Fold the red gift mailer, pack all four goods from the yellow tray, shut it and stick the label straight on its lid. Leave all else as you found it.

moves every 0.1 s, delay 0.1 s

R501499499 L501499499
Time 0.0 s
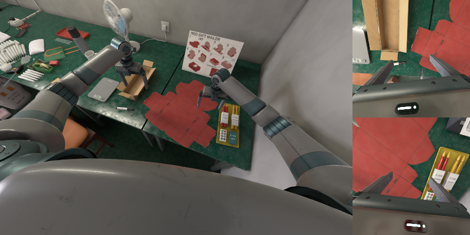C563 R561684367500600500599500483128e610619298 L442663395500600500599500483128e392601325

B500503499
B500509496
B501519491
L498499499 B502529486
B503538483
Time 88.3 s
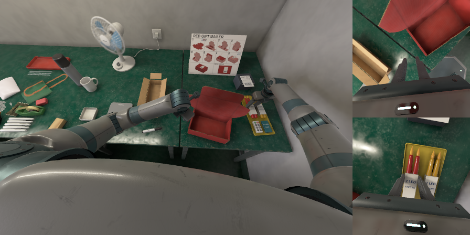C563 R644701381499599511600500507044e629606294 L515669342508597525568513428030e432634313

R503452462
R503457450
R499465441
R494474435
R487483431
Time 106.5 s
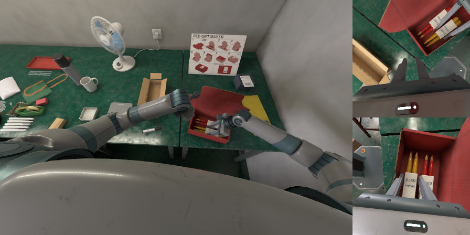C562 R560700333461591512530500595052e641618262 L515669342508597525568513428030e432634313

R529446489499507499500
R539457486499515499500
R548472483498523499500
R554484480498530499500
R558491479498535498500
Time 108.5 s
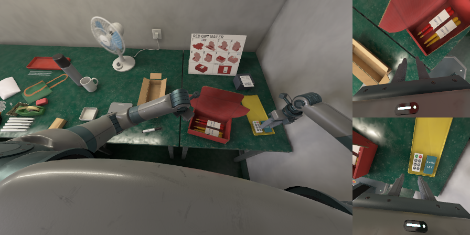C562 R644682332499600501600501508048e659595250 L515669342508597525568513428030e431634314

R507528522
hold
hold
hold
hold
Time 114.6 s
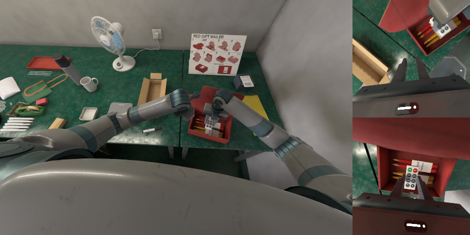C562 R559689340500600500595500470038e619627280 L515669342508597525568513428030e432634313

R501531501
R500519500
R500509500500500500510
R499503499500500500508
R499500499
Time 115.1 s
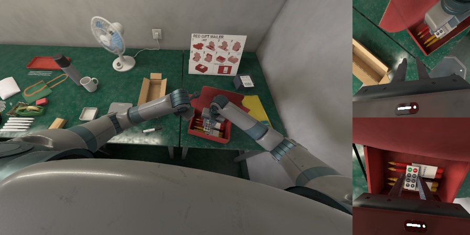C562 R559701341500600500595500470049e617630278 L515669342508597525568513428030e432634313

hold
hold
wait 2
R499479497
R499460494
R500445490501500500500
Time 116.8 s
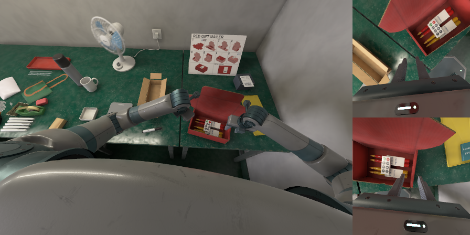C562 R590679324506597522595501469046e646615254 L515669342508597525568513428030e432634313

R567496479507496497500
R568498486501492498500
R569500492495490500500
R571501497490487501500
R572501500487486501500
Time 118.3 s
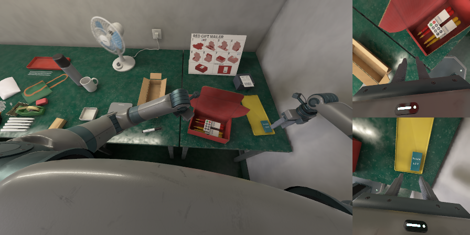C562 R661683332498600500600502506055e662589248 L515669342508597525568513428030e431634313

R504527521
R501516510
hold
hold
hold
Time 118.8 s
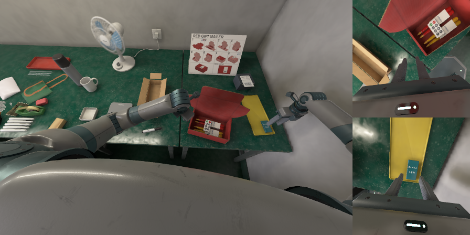C562 R663691339499600500600501507055e656597258 L515669342508597525568513428030e431634313

hold
R499507505e495503511
R499515508
R499524508
R499529505
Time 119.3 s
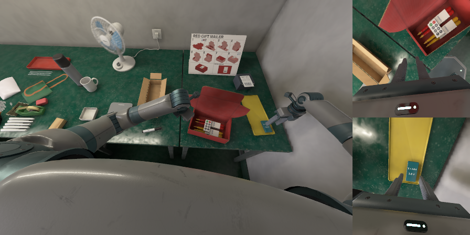C562 R663694341499600500600501507055e655597260 L515669342508597525568513428030e431634313

R499528502
R499525500
R499521499
R499519499
R499513499
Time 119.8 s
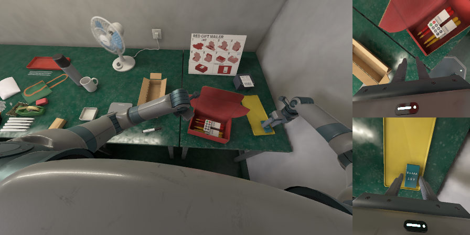C562 R663704342499600500600501507055e651603264 L515669342508597525568513428030e431634313

R499506499500500499460
R499501500500499500460
R500498499500499500490
R500498499500500500490
R500498499500500500490
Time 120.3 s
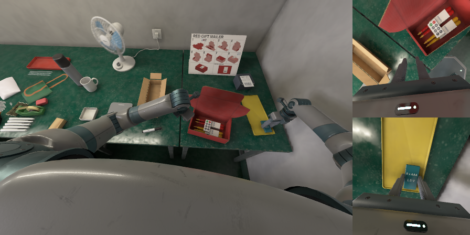C562 R663707342499600500600501507045e650604265 L515669342508597525568513428030e431634313

hold
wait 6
R498497499
hold
hold
R499498499
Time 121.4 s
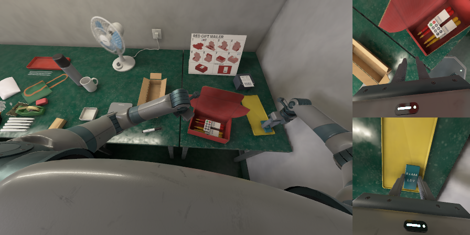C562 R663707342499600500600501507045e650604265 L515669342508597525568513428030e431634313

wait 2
R499481499
R499464498
R498448494
R496443487
R492444478
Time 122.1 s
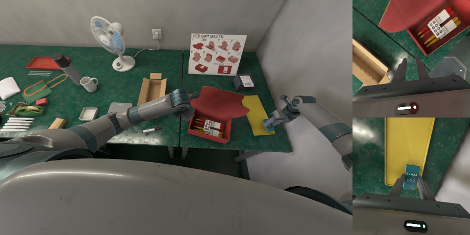C562 R663699341500600500600500507045e653600262 L515669342508597525568513428030e431634313

R489449468
R485462456
R480474448e521470457
R470486449499502501500
R460492457499503501500
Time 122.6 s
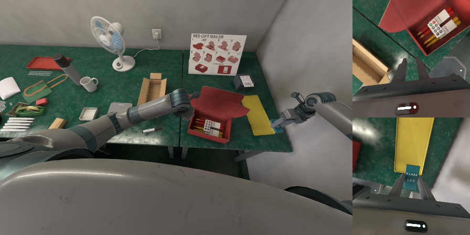C562 R659681329500600501600500507045e663589247 L515669342508597525568513428030e431634313

R447496470499505501500
R438497482499506500500
R431497491500507500500
R428497495500507500500
R428497496500508501500
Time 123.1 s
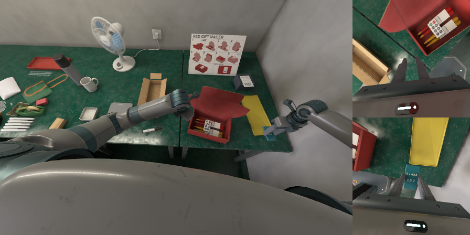C562 R640680318500600500600500501045e664587241 L515669342508597525568513428030e431634313

R428497496500508501500 L499499499
R429497499500508501500
R429498503500508500500
R430499512500509500500e473536537
R432501519500510500500
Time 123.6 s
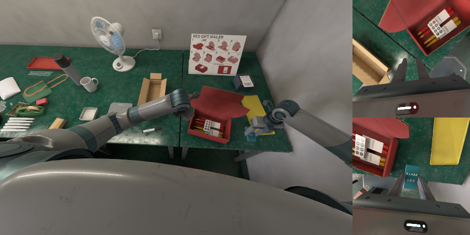C562 R612679318500600500599500490045e658598248 L515669342508597525568513428030e431634313

R434503526500510500500
R435504529500510501500
R436504531500511500500
R439503530500510500500
R454502522501508500500
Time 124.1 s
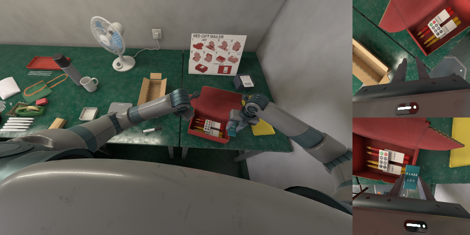C562 R587680327500600500597500476045e644612265 L515669342508597525568513428030e432634313

hold
hold
hold
hold
hold
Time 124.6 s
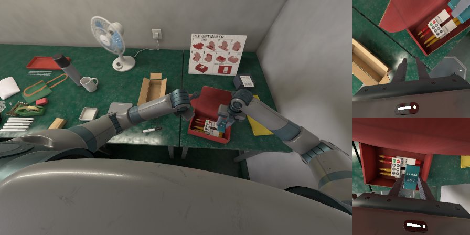C562 R576681333500600501595500470045e636618272 L515668342508597525568513428030e432634313

hold
hold
R499499500
hold
R499500500
hold
R499499499
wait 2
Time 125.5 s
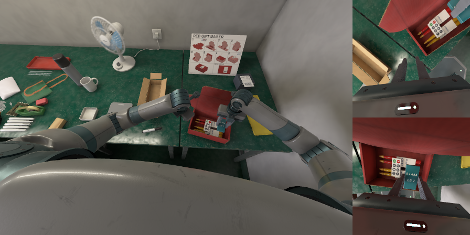C562 R576682333500600501595501470045e635618272 L515669342508597525568513428030e432634313

R500516502
R501533504
R501545506
R502545506
R501539503
R500530501
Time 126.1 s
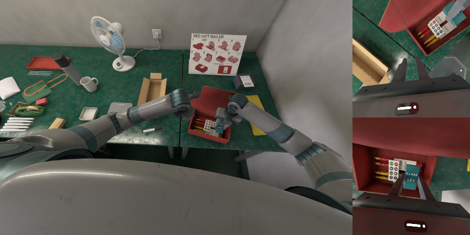C562 R576693335499600500595501470045e632621271 L515669342508597525568513428030e432634313

R500519500
R500509499500499500510
R500503499500499500508
hold
hold
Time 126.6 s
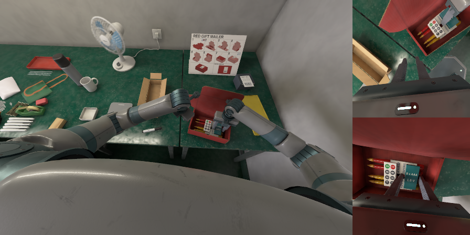C562 R577701336499600500595501470053e630624270 L515668342508597525568513428030e432634313

hold
hold
R499478498e505491506
R498458495
R499442489
R502441482502500499500
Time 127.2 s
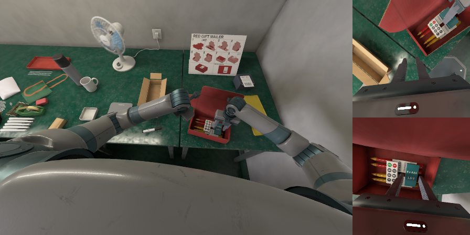C562 R576695335499600501596501470053e632622271 L515669342508597525568513428030e432634313

R517452476506500498500
R535467472511500496500
R552481470515501495500
R561489470518501494500
R566492469520500494500
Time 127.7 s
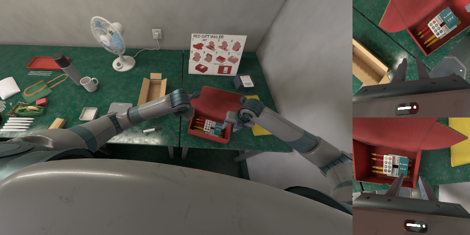C562 R587680326503599513595501470053e644614261 L515669342508597525568513428030e432634313

R563493471519500494500e545453430
R546494478514499495500
R525495487
R509497495
hold
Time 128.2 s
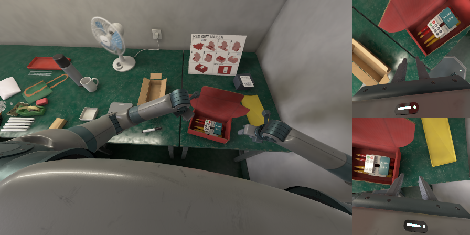C562 R606678318510594532595500470053e659600238 L515669343508597525568513428030e431634314

hold
hold
hold
hold
hold
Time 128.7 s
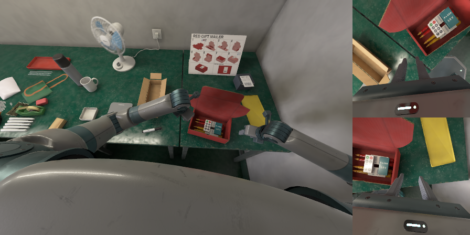C562 R607678317510594532596500470053e660599237 L515669342508597525568513428030e431634314

R499499499
hold
R499499498
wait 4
R499499500 L498499499 B500500499
R498499502 B500501498
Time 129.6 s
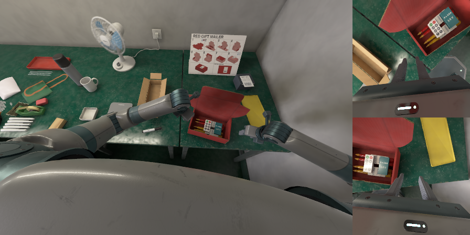C562 R607678317510594532596500470053e660599237 L515669342508597525568513428030e432634314

R497499503501499500500 L496499499500499500500 B500502496
R496498505 L495499500 B500502494
R495498506501498500500 L494499500500498500500 B499503492
R495499508500498500500 L493499500500497500500 B499503490
R494499509500497500500 L492499500500497500500 B499504488
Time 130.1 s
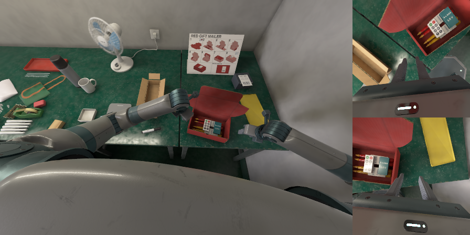C562 R606678319509594533596500472053e659599238 L514669342507597525569513429030e431634313

R494499511500497500500 L491499500500497500500 B500504487
R493499512500496500500 L490500501500496500500 B499505485
R492499514500496500500 L489500501500496500500 B499505484
R491499515500495500500 L488499500500495500500 B499506483
R490498516500495500500 L487499499500495500500 B500506481
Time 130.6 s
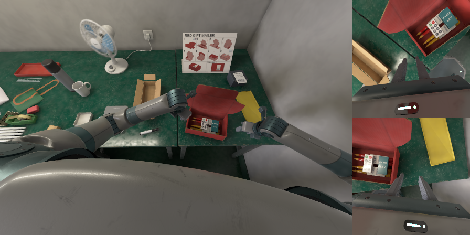C562 R604678324508594533597501476053e658601242 L510669343506597525572513432030e429635312

R489499517500495500500 L486499500500495500500 B499507480
R488499518500495500500 L485500500500495500500 B499507479
R487498519501494500500 L484499500500494500500 B499508478
R487498519501494499500 L483499499500494500500 B499508477
R485499520500494500500 L483499499500494500500 B499508477
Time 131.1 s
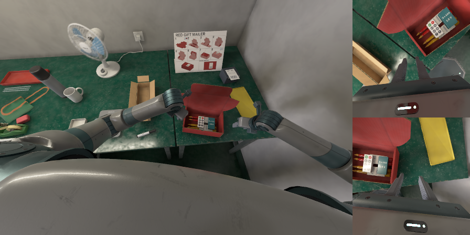C562 R600678331505594534599501483053e655604248 L505669343504597525577513438030e425635310

R485499519500494500500 L483499499500494500500 B499508476
R484499520500493500500 L483499499500493500500 B499508475
R484499520500493500500 L483499499500493500500 B499508475
R483499520500493500500 L483500498500493500500 B499508475
R483499520500493500500 L482500497500493500500 B499509475
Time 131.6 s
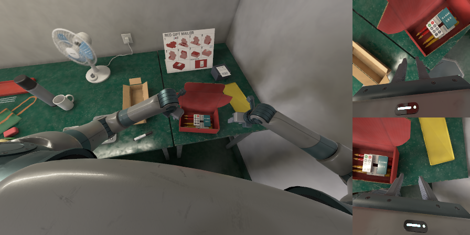C562 R594678339502594534600500492053e652608255 L499668343502597526582513445030e421636308

R482498520501493500500 L482500497500493500500 B499509475
R482498519501494500500 L482499497500493500500 B499508476
R482498519501494500500 L483499497500494500500e488498496 B499508476
R483499518500494500500 L484499496500494500500 B499508476
R483499517500494500500 L484499496500494500500 B499508476
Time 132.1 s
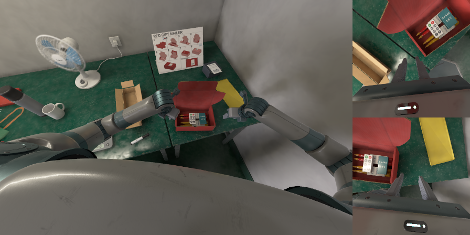C562 R588678347499594534600501501053e647610263 L493669342500597526587513453030e417636305

R482499516500494500500 L485500496500494500500 B499507478
R483499515500494500500e490502519 L485499496500494500500 B499507479
R484498515500494500500e490501519 L486499496501494500500 B499507480
R485498514500495500500e491501518 L486499496501495500500 B499507480
R484499512500495500500 L487500496500495500500 B499506482
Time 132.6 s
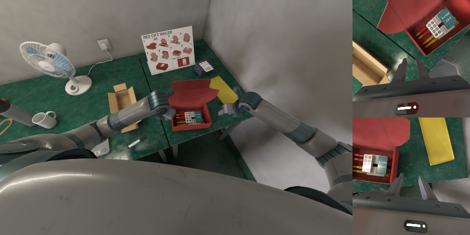C562 R582678353496594534600501509053e643612269 L487669341498597526591513460030e413636303

R486499511501495500500 L488500496500496500500 B499505483
R487499510501495500500 L490499496500496500500 B499505485
R488499509500496500500 L491499497500496500500 B499505486
R489499508500497500500 L492499497500496500500e494497500 B499504488
R491499506500497499500 L492499497e494496501 B500503489
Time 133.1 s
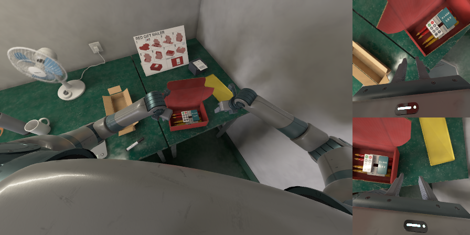C562 R576677358494594534599501516053e640612274 L483668340496597526593513465030e410636301

R492499505 L493499497500497500500e494496501 B500503491
R493499504500498500500 L495499498e495497501 B500503493
R494499503 L496499498 B499502495
R496499502500499500500 L497499498500499500500 B500501497
L498499498
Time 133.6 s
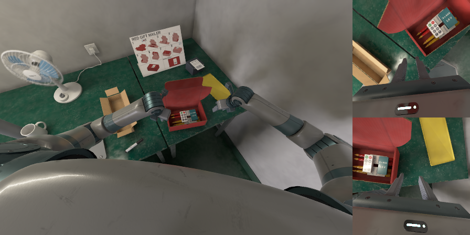C562 R574677360493594533598500518053e638613276 L481669339495597525594513468030e408635301

hold
hold
hold
hold
R497495497499493498477 L497479508503507493520e474477514
R494491495499486495500 L495459517506514486500e447454523
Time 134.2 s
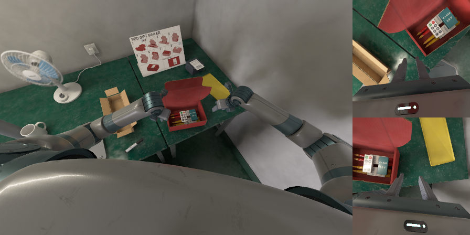C562 R573678360493594533598500519053e637613277 L480669339495597525594513468030e408635301

R492487494498480493500 L491442525509519481500e430440521
R490485493498478492500 L491437526509522479500
R490484492498477492500 L493439526509524479500e436450496
R491484492498477492500 L497443526509526480500e445457489
R491485492498477492500 L503452527510529483500
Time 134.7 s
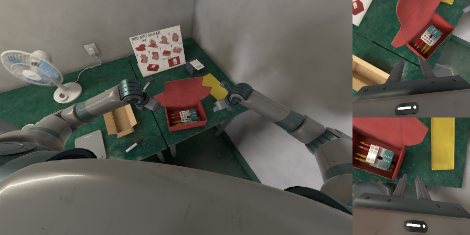C562 R571673358494595530591493541030e638609281 L478650348522592532585497448050e386617306

R492486493497478492500 L507460529511531486500
R494490495498484495500 L511467530512533488500
L512470530512533489500
R499497497499496499500 L513472530512533489500
L513474530511532490500
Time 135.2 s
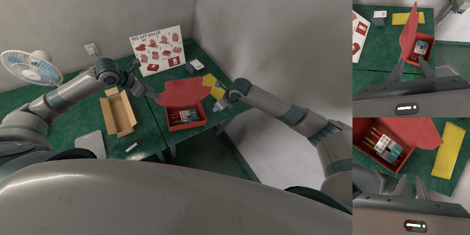C562 R568669356495596526577487563030e638604286 L481635359552581527555492417050e373604304

L515482533510528491500
L515490534509523493500
L513496526506515495500
hold
hold
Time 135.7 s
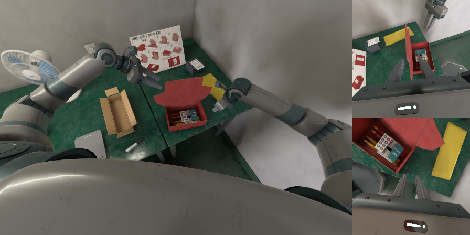C562 R568668356495597525576487564030e638604286 L486629371568572514522499402050e376601310

hold
hold
hold
hold
R500500500
hold
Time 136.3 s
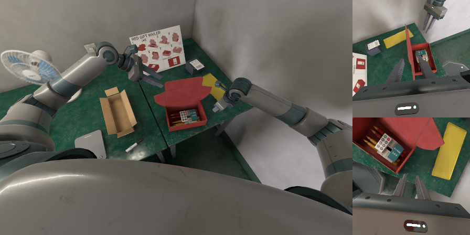C562 R568668356495597525576487564030e638604286 L487629373569571514519500402050e377601311

L501499498
hold
hold
L501500499
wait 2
L509507500
L516515502
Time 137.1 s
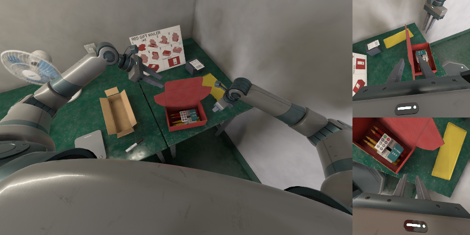C562 R568669356495597525576487564030e638604286 L487629373569571514519500402050e377602311

L523521503
L526524504
L527524504
L525524504500500500460
L518517502500500500460
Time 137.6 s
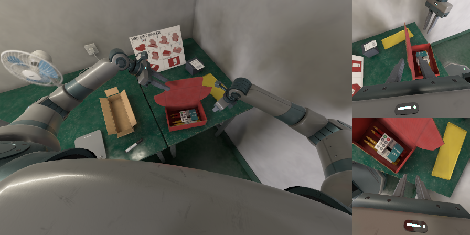C562 R568669356495597525576487564030e638604286 L496637374569571513519500402049e383607313

L510509501501500500464
hold
hold
hold
L502502499501500500500
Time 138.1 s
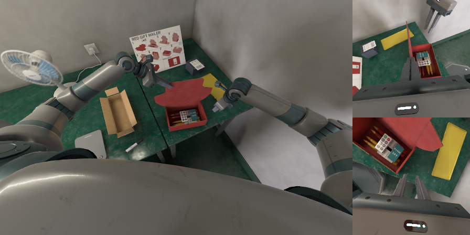C562 R568668356495597525576487564030e638604286 L499640375569571514519501402002e387610315

L503503496511500502500
L504504492522500504500
L504505489531500506500
L505506487536500507500
L505507488537500507500
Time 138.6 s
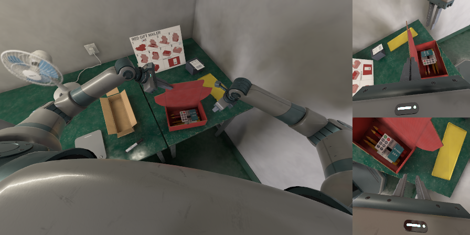C562 R568668356495597525576487564030e638604287 L500641374566569530519523405002e385611311

L505508489538500507500
L505509490538500507500
L504510491538500507500
L504511491537500507500
L503511492537500507500
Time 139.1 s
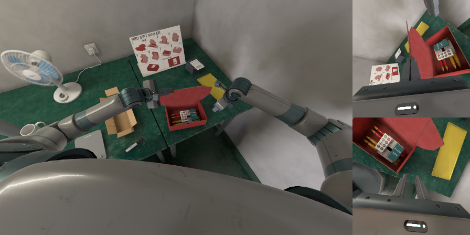C562 R568669356495597525576487564030e638604287 L500643370560551562514569429002e384623295

L503511492537500507500
L503511493537501508500
L502511494537501508500
L501510495537500507500
L501509496535500507500
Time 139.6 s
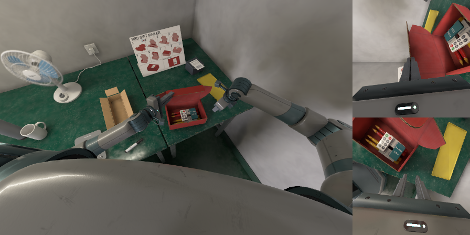C562 R568668356495597525576487564030e638604287 L501647368556521580506596471002e391638271

L501509495532500506500
L500510496529500506500
L499512497528500506500e612530425
L498513498528499506500e618522441
L498510497523498504500e599513463
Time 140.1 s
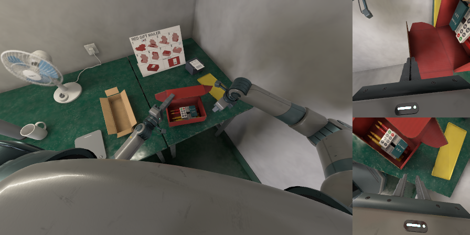C562 R568668356495597525576487564030e638604287 L502651368558491581497599513002e416652242

L498505497516498502500
L498501498509498501500
hold
L499498499
hold
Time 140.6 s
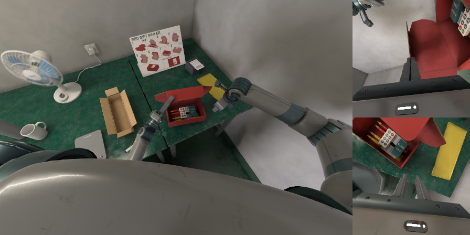C562 R568669356495597525576487564030e637604287 L501653367557479580494595529002e440655232

hold
hold
hold
L499497499
hold
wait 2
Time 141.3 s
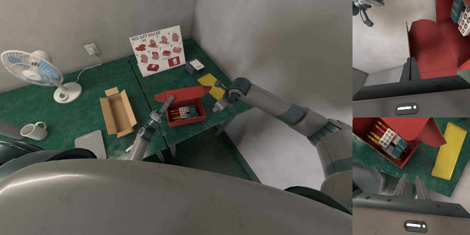C562 R568669356495597525576487564030e637604287 L501653367557479580494595530002e440655232

L499498500500500499528
L499496504494500498500
L499494508486500497500
L499492510480500496500
L498490511478500495500
L497491511477500495500e406476568
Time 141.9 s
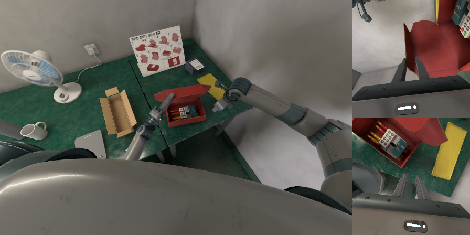C562 R568669357495597525576487564030e637604287 L501651370556487582496598519030e429655237

R499499499500500500510 L497493510475500495510e416469575
R501495501501497500500 L494492507472500495500e423461579
R503489503501492501500 L491489503469501495500e430454579
R507478508501484503500 L484484492467501495500
R510468512501476504500 L477479481466501495500
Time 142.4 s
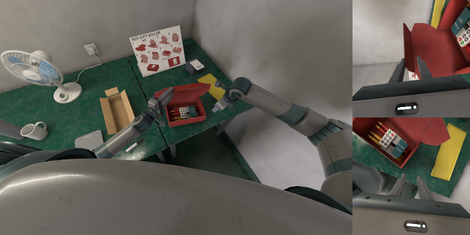C562 R568668357494597526574487566040e638603286 L500647374556510582505599485040e397643264

R511462517501470504500 L472477475466500496500
R509461521501468504500 L470479474466499497500
R505467526500469503500 L470487482466497500500
R499474531499471502500 L470496491464496502500
R494481534498472500500 L470503500463494505500
